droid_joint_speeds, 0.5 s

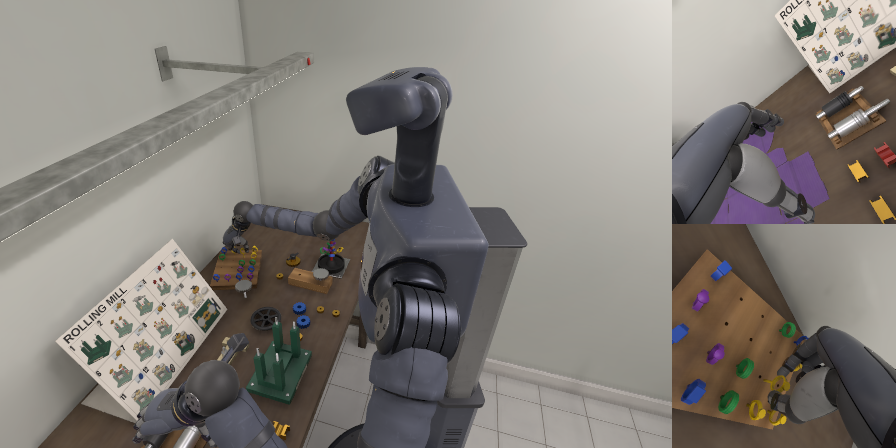R joints 26 32 5 57 15 -63 -18, 540 -579 68, -28 -29 -91, 96 -14 -25, 9, tips 15 29 124, 15 62 126, 7 43 69, -10 40 61, -21 40 56. L joints 15 42 -10 131 43 -91 19, 455 239 289, 0 0 -100, -95 30 0, 96, tips 15 12 123, 21 -106 124, 4 -106 125, -13 -107 122, -28 -104 102. Torso joints 844. Base. Camera 190 622 981, -1 -84 -55, -100 0 1

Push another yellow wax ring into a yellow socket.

[-0.66, 0.01, 0.22, 1.10, -0.45, -0.40, 0.65, 1.00, 0.000, 0.000, 0.000, 0.000, 0.000, 0.000, 0.000, 0.000, -0.003, 0.000, 0.001, -0.003, -0.001, 0.002, -0.003, 0.00, 0.00, 0.00, -0.01, 0.00, 0.00, 0.00, 0.00, 0.000, 0.000, 0.000, 0.000, 0.000, 0.000, 0.000, 0.000, 0.000, 0.000, 0.000, 0.000, 0.000, 0.000, 0.000, 0.000, 0.000, 0.000, 0.000]
